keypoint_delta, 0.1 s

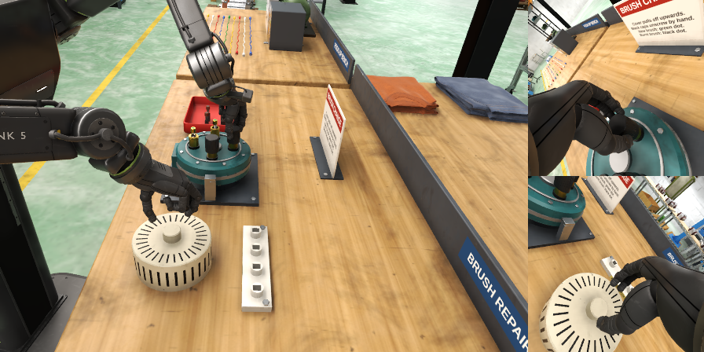R -130 436 515, 0 100 0, 91 0 41, 46, tips 12 10 104, 20 68 105, 6 69 105, -9 33 56, -18 32 50. L -39 420 800, 0 100 0, -35 0 -94, 27, tips 13 -17 104, 20 -57 105, 5 -56 106, -8 -34 56, -18 -33 50. Base. Camera 1435, 4 56 83, 100 -7 0

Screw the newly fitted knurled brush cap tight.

R500500500t500500500i500500500m500500500r500500500l500500500 L499500499493500528506500475t502477493i498508497m500510495r500500498l500500498 B500500500
